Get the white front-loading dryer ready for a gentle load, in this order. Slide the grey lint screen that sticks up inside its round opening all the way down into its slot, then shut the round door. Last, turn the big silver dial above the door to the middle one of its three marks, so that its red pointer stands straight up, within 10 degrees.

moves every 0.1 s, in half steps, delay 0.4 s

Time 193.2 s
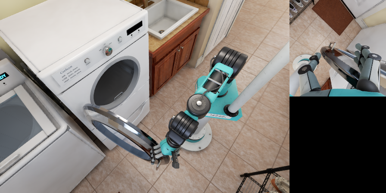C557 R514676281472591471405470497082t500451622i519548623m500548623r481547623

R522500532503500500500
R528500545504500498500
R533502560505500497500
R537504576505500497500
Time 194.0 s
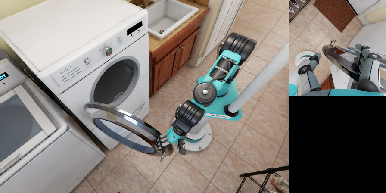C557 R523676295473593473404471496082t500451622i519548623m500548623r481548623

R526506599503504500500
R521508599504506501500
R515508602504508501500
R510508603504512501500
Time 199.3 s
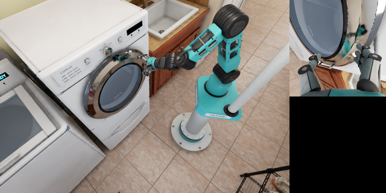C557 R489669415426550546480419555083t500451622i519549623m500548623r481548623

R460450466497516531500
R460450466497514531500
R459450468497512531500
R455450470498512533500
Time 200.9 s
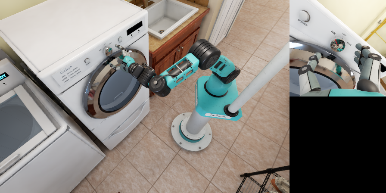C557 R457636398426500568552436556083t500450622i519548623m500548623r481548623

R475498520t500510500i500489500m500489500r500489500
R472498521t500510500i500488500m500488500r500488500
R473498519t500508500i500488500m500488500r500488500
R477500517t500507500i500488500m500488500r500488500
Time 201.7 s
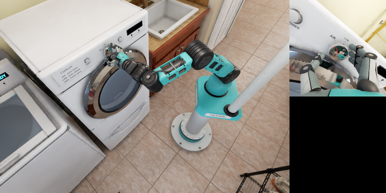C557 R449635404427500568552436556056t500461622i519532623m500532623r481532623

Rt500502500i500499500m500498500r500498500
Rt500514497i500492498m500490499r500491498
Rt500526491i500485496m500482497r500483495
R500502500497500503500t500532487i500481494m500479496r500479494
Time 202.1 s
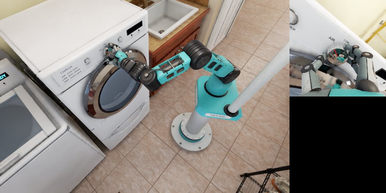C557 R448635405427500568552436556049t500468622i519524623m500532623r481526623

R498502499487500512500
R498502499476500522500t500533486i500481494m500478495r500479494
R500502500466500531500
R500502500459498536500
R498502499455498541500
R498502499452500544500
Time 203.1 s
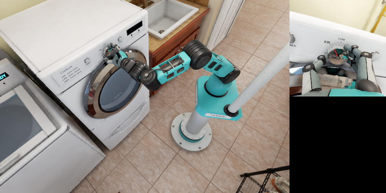C557 R447635405426500568566475571044t500472621i519522623m500530623r481524623

R498502499481500516500
hold
hold
Rt500525492i500485496m500483497r500484496
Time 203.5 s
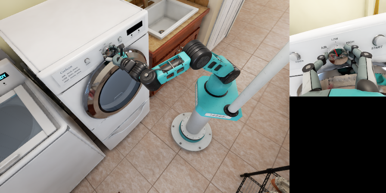C557 R448635405427500568567518572044t500471621i519522623m500530623r481524623

R500504497t500509498i500495499m500494499r500494499
R501504496t500499500i500501500m500501500r500501500
R502502494
R510502488i500501500m500501500r500501500
R520502480t500500499m500501500r500501500
R533502470500498500500t500497500i500502500m500503500r500503500
R547500466498496499500t500494500i500508500m500506500r500508500
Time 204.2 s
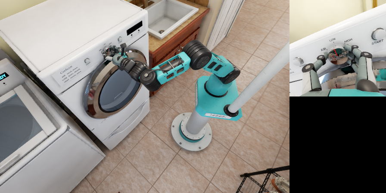C557 R448635405427500568565528570047t500469621i519523623m500532623r481525623

R561498468494494495500t500490501i500514500m500509500r500512500
R571498472492492494500t500488501i500515500m500511500r500514500
R568498476494490492500t500487501i500515500m500512500r500514500
R557500480494490492500t500488500i500512500m500511500r500512500
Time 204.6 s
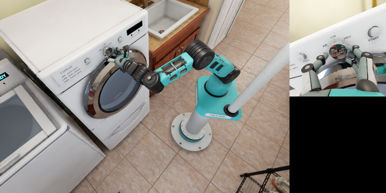C557 R452635401426500567565528571048t500469621i519525623m500533623r481526623

R540500487495494493500t500492500m500506500
R526500491497496495500
R514500496m500499500
hold
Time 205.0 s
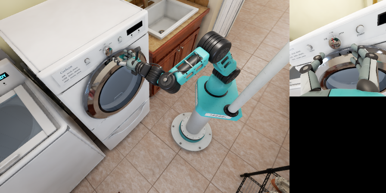C557 R466635395422506562561529574070t500459622i519540623m500544623r481540624

hold
hold
Rm500499500
hold
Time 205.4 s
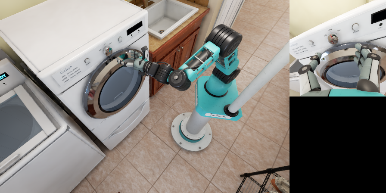C557 R473635392420511559560528575083t500452622i519547623m500549623r481547624

hold
hold
hold
hold
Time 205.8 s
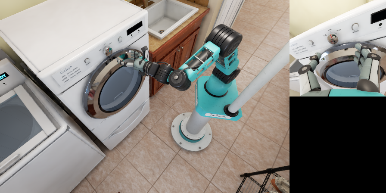C557 R473635392420511559560528575083t500451622i519547623m500548623r481548624

hold
hold
hold
hold
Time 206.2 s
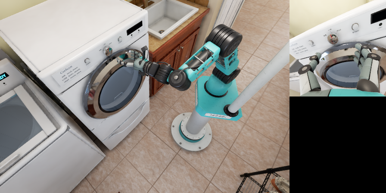C557 R473635392420511559560528575082t500451622i519547623m500548623r481548624

done
